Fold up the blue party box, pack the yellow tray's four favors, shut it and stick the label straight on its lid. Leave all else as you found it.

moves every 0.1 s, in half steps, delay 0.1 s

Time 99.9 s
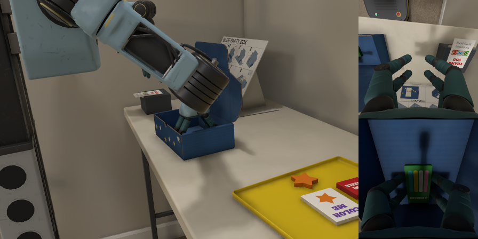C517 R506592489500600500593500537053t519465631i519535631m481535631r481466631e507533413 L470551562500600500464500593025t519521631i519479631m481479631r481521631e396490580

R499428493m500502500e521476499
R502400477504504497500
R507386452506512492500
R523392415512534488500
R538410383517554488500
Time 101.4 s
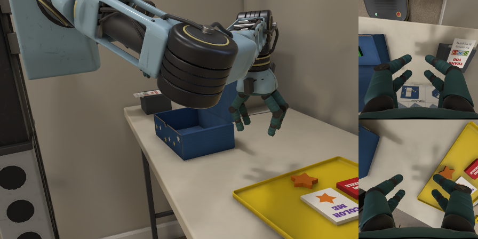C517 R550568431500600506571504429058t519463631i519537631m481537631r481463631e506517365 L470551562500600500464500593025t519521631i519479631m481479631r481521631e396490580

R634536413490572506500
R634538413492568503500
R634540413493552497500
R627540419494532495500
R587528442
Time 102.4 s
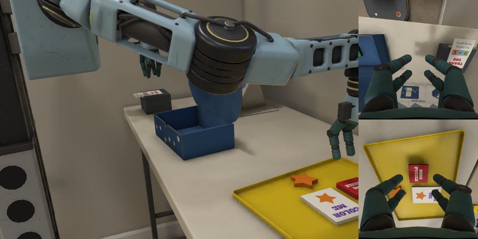C517 R585578409499600500532500405058t519463631i519537631m481537631r481463631e514517380 L470551562500600500464500593025t519521631i519479631m481479631r481521631e396490580

hold
R500522500t500496500i500504500m500504500r500496500
R503564499
R503584499i500504500
R501572498
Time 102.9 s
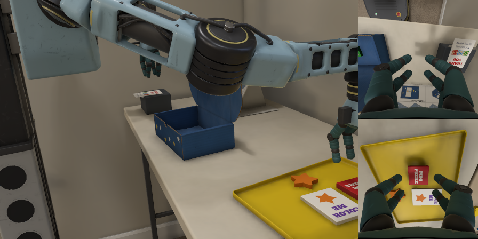C517 R586586409499600500531500405064t519459631i519540631m481540631r481460631e515519384 L470551562500600500464500593025t519521631i519479631m481479631r481521631e396490580

R498544499
hold
hold
hold
R498500499
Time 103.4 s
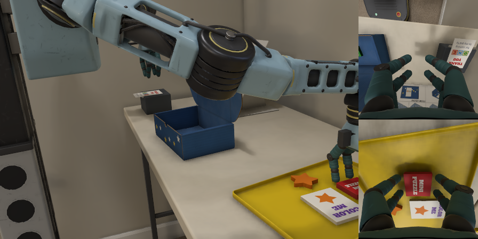C517 R586592409500600500532500405066t519459631i519541631m481541631r481459631e514521386 L470551562500600500464500593025t519521631i519479631m481479631r481521631e396490580

hold
Rt500507500i500494500m500494500r500506500
R498500499t500513500i500488500m500488500r500512500
Ri500488500m500488500
R498502499t500502500i500496500m500496500r500504500
Rt500504500i500491499m500492499r500507499
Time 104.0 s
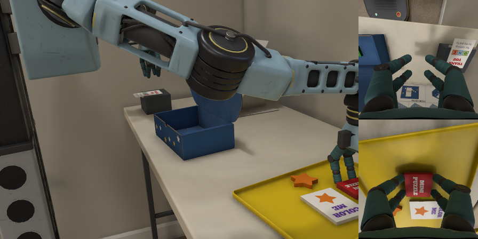C517 R586592409500600500532500405053t519466631i519535631m481535631r481466632e514521386 L470551562500600500464500593025t519521631i519479631m481479631r481521631e396490580

Rt500508498i500486497m500487497r500512497
R498498499
R498488499i500487498r500512498
R496472500m500488498
R483448507502498501500e497486465
R465432519503494499500
R427432536504478500500
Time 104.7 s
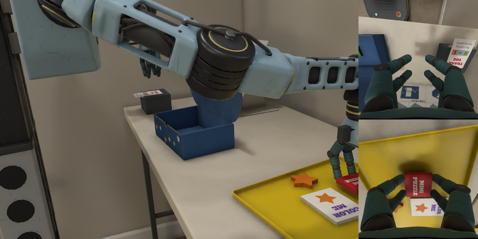C517 R584585410500600500533500406051t519467630i519534631m481534631r481466631e514519381 L470551562500600500464500593025t519521631i519479631m481479631r481521631e396490580

R392442555509462500500
R368452568510446498500
R358458574511438496500
R357462578510434494500
R358464581510434494500
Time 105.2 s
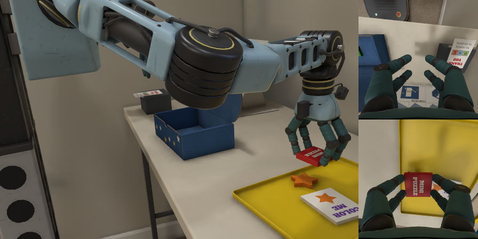C517 R562576422503600506561503421051t519467630i519534631m481534631r481466631e505518365 L470551562500600500464500593025t519521631i519479631m481479631r481521631e396491580

R361468587508434493500e485494480
R365472593507434490500
R370476600503434488500
R377480610502436487500
R386482618499438488500
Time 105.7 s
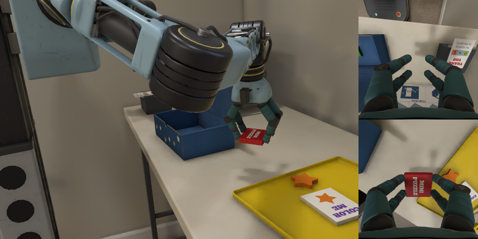C517 R531569444507599512593497463051t519467630i519534631m481534631r481466631e504520365 L470551562500600500464500593025t519521631i519479631m481479631r481521631e396490580

R395486627498438490500
R406490632494440493500
R414492639492442494500e536532648
R423494643491444496500
R430496646489444499500
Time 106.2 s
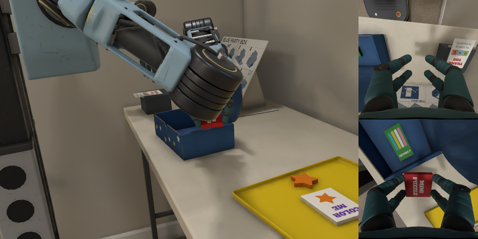C517 R513568470508599511600492502051t519467630i519534631m481534631r481466631e511529393 L470551562500600500464500593025t519521631i519479631m481479631r481521631e396491580

R436498649488448503500
R441500651488454506500
R445500653488468507500
R451502645489482510500
R464500603
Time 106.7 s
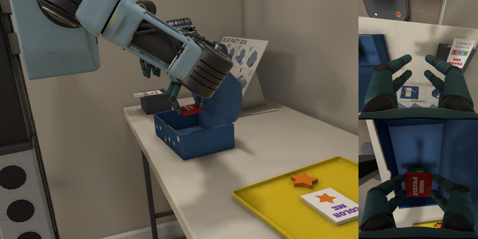C517 R500568503503600502594497535051t519467630i519534631m481534631r481466631e507526430 L470551562500600500464500593025t519521631i519479631m481479631r481521631e396491580

hold
hold
hold
R502500496502500501500
hold
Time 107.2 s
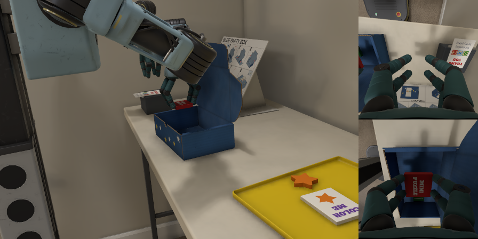C517 R496568512500600500593500537051t519467630i519534631m481534631r481466631e504524437 L470551562500600500464500593025t519521631i519479631m481479631r481521631e396491580

R498500499
R498522499
R499566497e491514496
R499604497e483524494
R499624497
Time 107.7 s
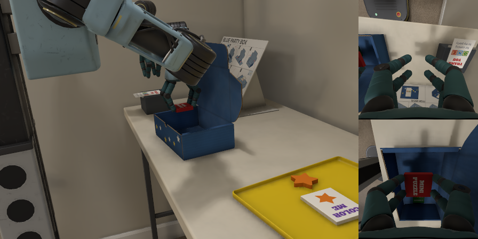C517 R496574513500600500593500537051t519467630i519534631m481534631r481466631e503526436 L470551562500600500464500593025t519521631i519479631m481479631r481521631e396490580

R499610497
R499574497
R499538497
R499514497
hold
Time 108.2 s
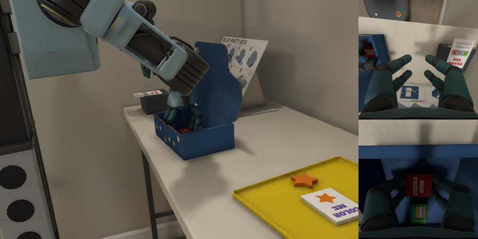C517 R496592513500600500593500537051t519467630i519534631m481534631r481466631e499530436 L470551562500600500464500593025t519521631i519479631m481479631r481521631e396490580

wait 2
R499500497t500506500i500490499m500491499r500509499
Rt500502500i500497500m500497500r500503500
Rt500499500i500501500m500501500r500499500
R499498497t500497500i500503500m500503500r500497500
R499494497t500495500i500505500m500505500r500495500
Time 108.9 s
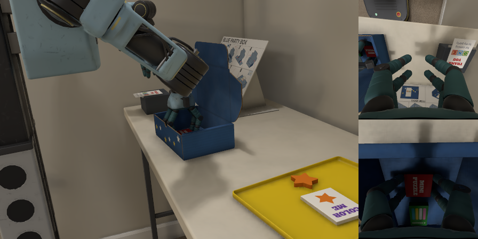C517 R496593512500600500593500537055t519465631i519536631m481535631r481464631e499531436 L470551562500600500464500593025t519521631i519479631m481479631r481521631e396490580

R499486497i500504500m500504500
R499458497
R500430496i500501500
R502408477
R505402452
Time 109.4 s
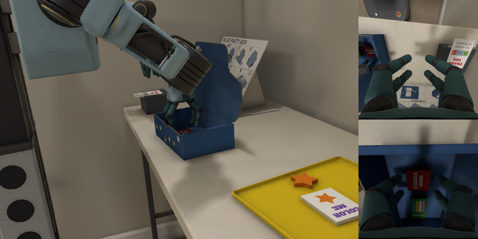C517 R497583512500600500593500537062t519461631i519539631m481539631r481461631e502529435 L470551562500600500464500593025t519521631i519479631m481479631r481521631e396490580

R519420414e548490428
R531444380499502497500e550498395
R541464358e545500373
R545474351498502499500e535498362
R551482351
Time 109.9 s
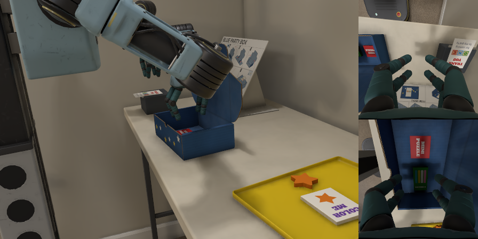C517 R503570488502600501593498536062t519461631i519539631m481539631r481461631e512528412 L470551562500600500464500593025t519521631i519479631m481479631r481521631e396490580

R555486351497502501500
R562492352
R567496355497502501500
R574500358
R581504362499502502500
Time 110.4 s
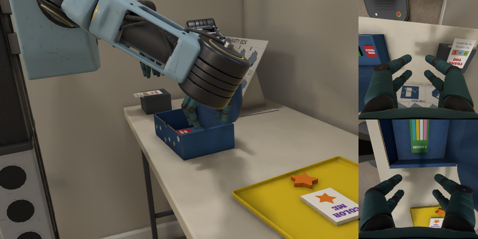C517 R517569458501600501594498535062t519461631i519539631m481539631r481461631e511523381 L470551562500600500464500593025t519521631i519479631m481479631r481521631e396490580

R586506366
R591508370499504502500
R593510374
R596514377
R598516378498502499500e477456451
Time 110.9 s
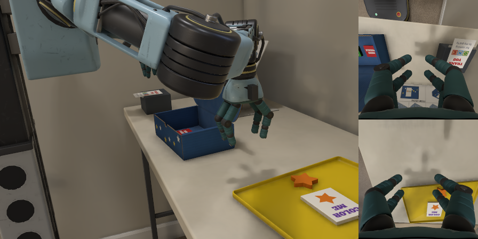C517 R537571430500600501594500533062t519461631i519539631m481539631r481461631e504513360 L470551562500600500464500593025t519521631i519479631m481479631r481521631e396490580

R599520381
R599522381498502499500
R599526381498502499500
R599528381
R593528389
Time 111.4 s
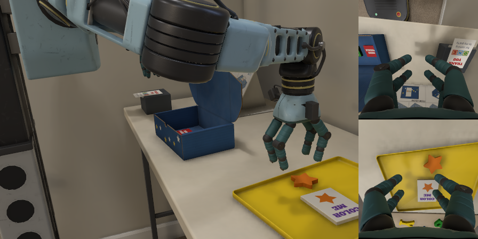C517 R558576405499600501595501532062t519461631i519539631m481539631r481461631e502507355 L470551562500600500464500593025t519521631i519479631m481479631r481521631e396490580

R564520422
R531510459497500496500
hold
hold
hold
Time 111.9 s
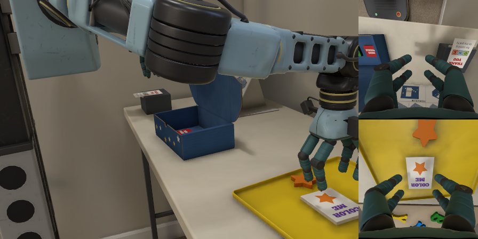C517 R566579395500600500595500532062t519461631i519539631m481539631r481461631e502508356 L470551562500600500464500593025t519521631i519479631m481479631r481521631e396490580

hold
hold
hold
R498500504
hold
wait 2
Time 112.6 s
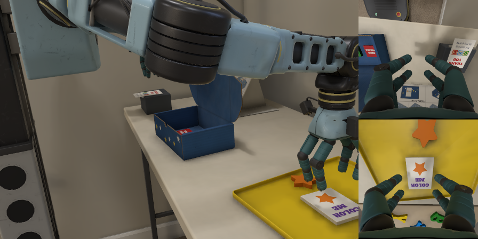C517 R567579395500600500595500532062t519461631i519539631m481539631r481461631e502508356 L470551562500600500464500593025t519521631i519479631m481479631r481521631e396490580

hold
R504542502t500488500i500511500m500512500r500489500
R508580502i500512500r500488500
R506586501
R502562501
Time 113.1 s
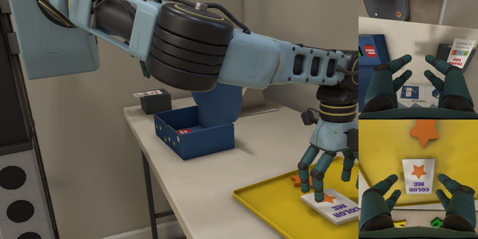C517 R568589396500600500595500532083t519450631i519549631m481549631r481451631e504513360 L470551562500600500464500593025t519521631i519479631m481479631r481521631e396490580

R500532500
hold
hold
hold
hold
Rt500513500i500488500m500488500r500512500
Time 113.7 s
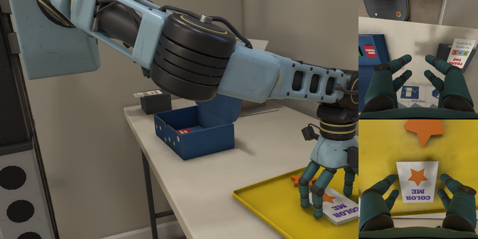C517 R568593396500600500595500532086t519449631i519551631m481551631r481449631e504514361 L470551562500600500464500593025t519521631i519479631m481479631r481521631e396490580

R497500501
R498502499t500506500i500489500m500489500r500511500
Rt500501500i500499500m500499500r500500499
Rt500505500i500494500m500494500r500505500
R498498499t500509500i500489500m500488500r500511500
R498488499t500511500i500485500m500485500r500514500
R496474503
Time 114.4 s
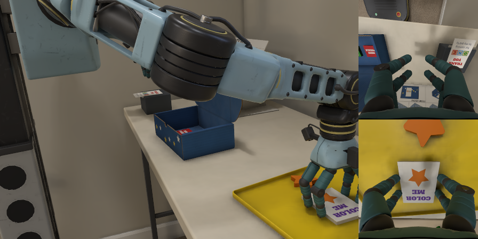C517 R568593396500600500595500532070t519458631i519544631m481544631r481457631e504514361 L470551562500600500464500593025t519521631i519479631m481479631r481521631e396490580

R488448512m500485499
R473430529i500485499
R446428558499498502500e496472480
R420440588
R404452609
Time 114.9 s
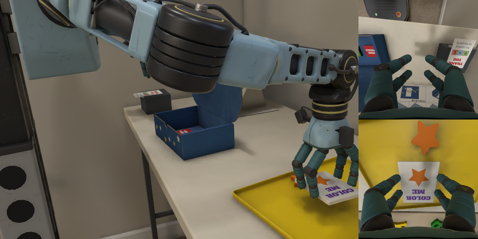C517 R562582402500600500595500533069t519458631i519544631m481543631r481457631e503509357 L470551562500600500464500593025t519521631i519479631m481479631r481521631e396491580

R398458617501498503500
R398462622502498501500
R397466624503498499500
R394470625505498498500
R394472625506498496500
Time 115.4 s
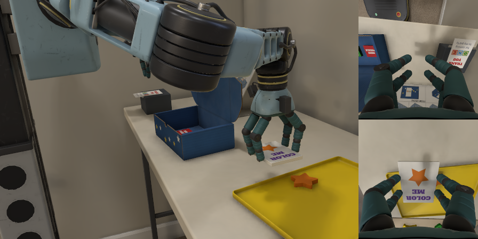C517 R541573428501600500594499534069t519458631i519544631m481543631r481457631e505513361 L470551562500600500464500593025t519521631i519479631m481479631r481521631e396491580

R392476624505496498500e528538567
R393480622505496498500
R398484626
R405486630503498499500
R417490638502498501500
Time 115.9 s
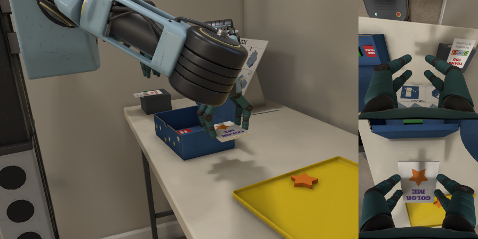C517 R519569454503600503593496536069t519458631i519544631m481543631r481457631e511523380 L470551562500600500464500593025t519521631i519479631m481479631r481521631e396490580

R429492644499498502500
R446496651496498505500
R459498647496498505500e499504659
R473498602
R487498551
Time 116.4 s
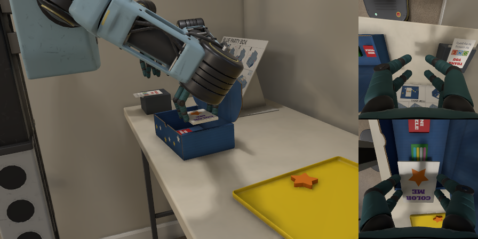C517 R506568486501600499593500537069t519458631i519544631m481543631r481457631e512527413 L470551562500600500464500593025t519521631i519479631m481479631r481521631e396490580

R496498513502500501500
hold
hold
hold
hold
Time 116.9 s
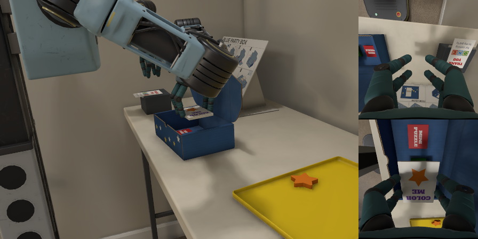C517 R505568489500600500593500537069t519458631i519544631m481543631r481457631e512527415 L470551562500600500464500593025t519521631i519479631m481479631r481521631e396490580

hold
R500500496
hold
R500500496
hold
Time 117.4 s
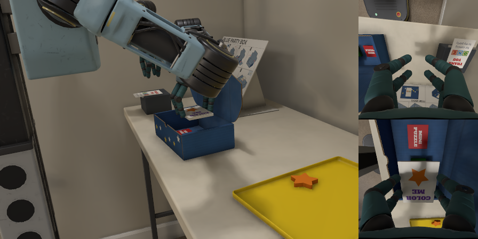C517 R506568489500600500593500537069t519458631i519544631m481543631r481457631e512527414 L470551562500600500464500593025t519521631i519479631m481479631r481521631e396490580

hold
R499536497
R499574497
R499602497
R499604497
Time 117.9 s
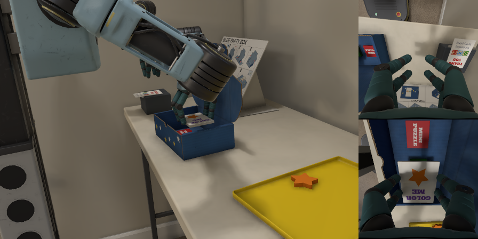C517 R506578489500600499593500537069t519458631i519544631m481543631r481457631e510530413 L470551562500600500464500593025t519521631i519479631m481479631r481521631e396490580

R499580497
R499550497
hold
R499508497
hold
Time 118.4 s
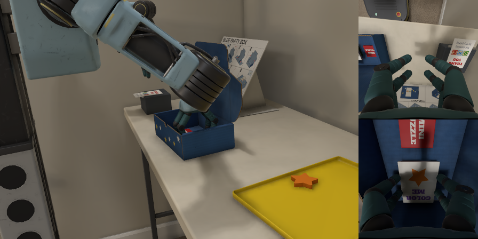C517 R506589489500600500593500537069t519458631i519544631m481543631r481457631e508533413 L470551562500600500464500593025t519521631i519479631m481479631r481521631e396490580

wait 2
Rt500505500i500493500m500493500r500507500
R499500497t500501500i500499500m500501500r500501500
Rt500498500i500502500m500502500r500498500
R499498497t500496500i500504500m500504500r500496500
R498494499t500493500i500506500m500505500r500493500
R498486499m500504500r500495500
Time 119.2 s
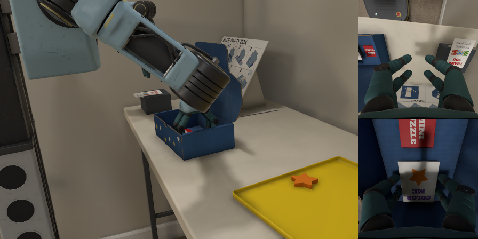C517 R506589489500600500593500537080t519452631i519549631m481548631r481452631e508533413 L470551562500600500464500593025t519521631i519479631m481479631r481521631e396490580

R498458499i500502500
R499430493e519478498
R503408470501500498500e526472479
R506400441502502496500e529470454
R517408408500504496500e532464420
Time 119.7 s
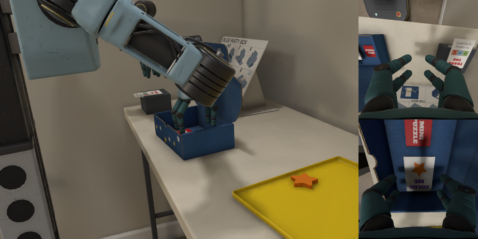C517 R506575486501600501593499537084t519450631i519550631m481549631r481451631e511529409 L470551562500600500464500593025t519521631i519479631m481479631r481521631e396490580

R526424384500506496500e530452395
R540450369500506496500e518450374
R554472364499506497500e501454363
R568496366500506500500e482460365
R580516374499508502500e473460376
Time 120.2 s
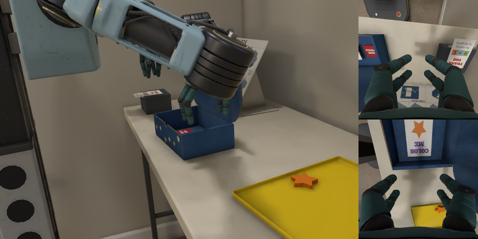C517 R515565460504600502594496533084t519450631i519550631m481549631r481451631e514520383 L470551562500600500464500593025t519521631i519479631m481479631r481521631e396490580

R592526382498508504500
R601530391498508504500
R609528397498508504500
R614526404498508504500
R617526407498506504500
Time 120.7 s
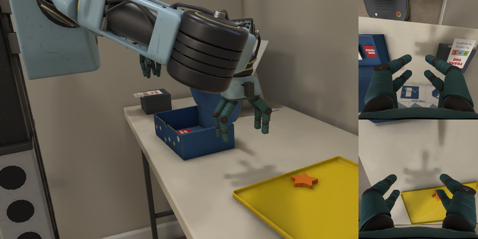C517 R540571435500600501596500527084t519450631i519550631m481549631r481451631e508513365 L470551562500600500464500593025t519521631i519479631m481479631r481521631e396490580

R620528411499506502500
R617534412498506499500
R609536419
R576526443497502496500
R539514470
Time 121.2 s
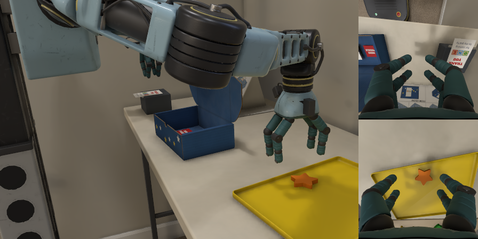C517 R561578419499600501597501524084t519450631i519550631m481549631r481451631e508512365 L470551562500600500464500593025t519521631i519479631m481479631r481521631e396490580

hold
hold
hold
hold
hold
hold
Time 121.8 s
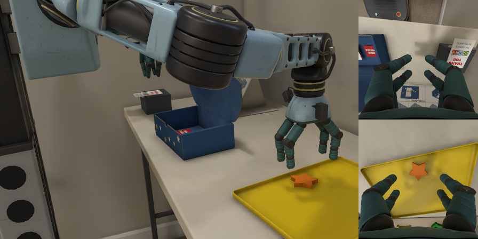C517 R563578418500600500597500524084t519450631i519550631m481549631r481451631e508512365 L470551562500600500464500593025t519521631i519479631m481479631r481521631e396490580

R497498501
hold
R497498501
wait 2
R497506501t500506500i500495500m500494500r500505500
R497514501500502500500t500512500i500488500m500488500r500511500
R497520501t500512500m500488500r500511500
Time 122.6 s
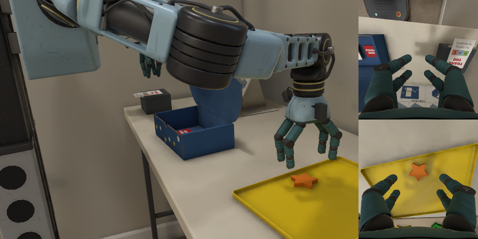C517 R562580419500600500597500524069t519458631i519543631m481542631r481457631e508512365 L470551562500600500464500593025t519521631i519479631m481479631r481521631e396490580

R497520501500504500500t500512500i500489500m500488500r500511500
R497520501t500505500i500490500m500495500r500510500
R498520499t500505500i500495500m500495500r500505500
R498520499500502500500t500503500i500495500m500496500r500505500
R498522499i500496499m500495499r500504499
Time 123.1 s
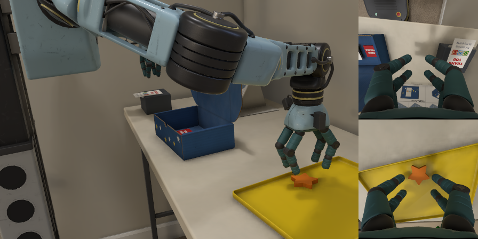C517 R562584419500600500598500522049t519468631i519533631m481533631r481467631e508514367 L470551562500600500464500593025t519521631i519479631m481479631r481521631e396490580

R497522501t500507499i500490498m500490498r500510498
R498520499t500502500i500497500m500497500r500503500
R498520499t500499500i500501500m500501500r500499500
R498520499m500504501r500496501
R498524499
